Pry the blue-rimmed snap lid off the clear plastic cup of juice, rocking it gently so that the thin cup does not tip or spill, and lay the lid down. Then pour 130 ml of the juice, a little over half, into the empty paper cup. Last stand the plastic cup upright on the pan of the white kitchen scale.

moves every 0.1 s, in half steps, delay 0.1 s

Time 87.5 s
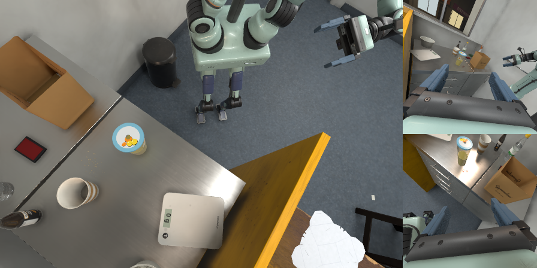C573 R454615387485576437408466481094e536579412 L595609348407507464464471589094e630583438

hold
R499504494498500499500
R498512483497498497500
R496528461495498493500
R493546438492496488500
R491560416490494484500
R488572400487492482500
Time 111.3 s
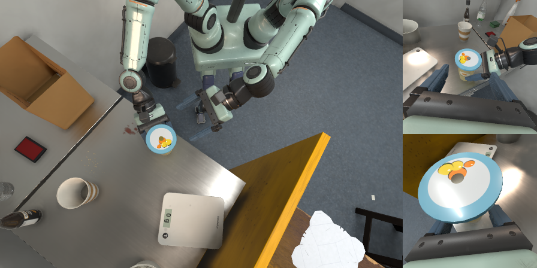C573 R482673289536565433412500453088e479590386 L500639297423555467461500592094e585597379

hold
R498502499
R500504497497500500500e492506501
R501506496494500498500
R503512493489500494500
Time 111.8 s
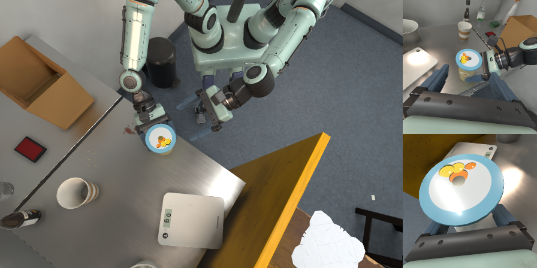C573 R482673289536565433412500453088e478590386 L500639297423555467461500592094e585598379

R506518489483500492497
R507522485480500489500
R507522485479500491500
R504516488483500492500
R502512491488500496500
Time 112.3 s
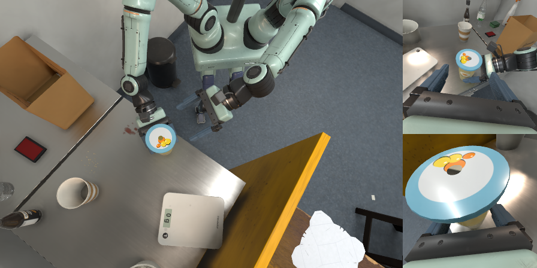C573 R483677286540553425412500453085e473595383 L500639297423555467461500592094e585598379

hold
hold
hold
R500500500500500500497
hold
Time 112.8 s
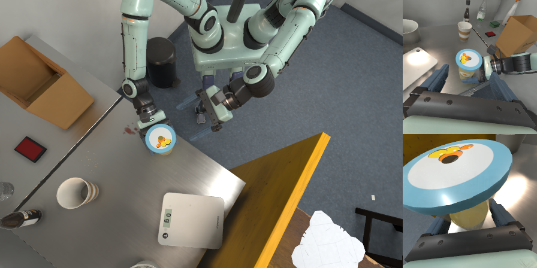C573 R483678285541550424412500453083e472596382 L500639297423555467461500592094e585598379

R500500500500500500497
hold
R500500500500500500497
hold
R500500500500500500497
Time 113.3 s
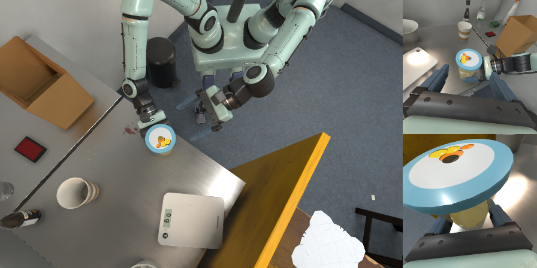C573 R483678285541550424412500453077e472596382 L500639297423555467461500592094e585598379

hold
hold
L493504497
L483510492
L467522484500502500500
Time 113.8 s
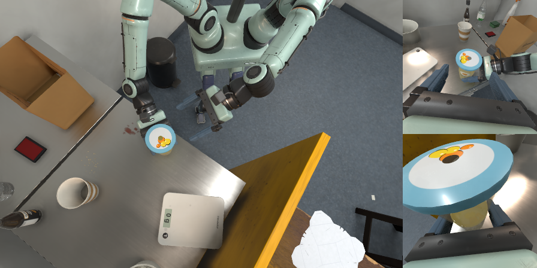C573 R483678285540550424412500453076e472596382 L499640297423555467461500592094e584598379

L456528478
L458528479
L468520482
L485510490
L494504495
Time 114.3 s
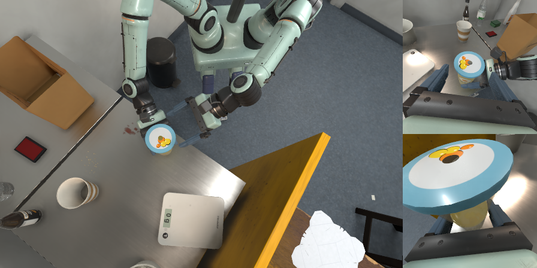C573 R483678285541550424412500453076e472596382 L492645293423555468461500592094e577605374

hold
hold
L493504497
L484510495
L472518490
L466524488
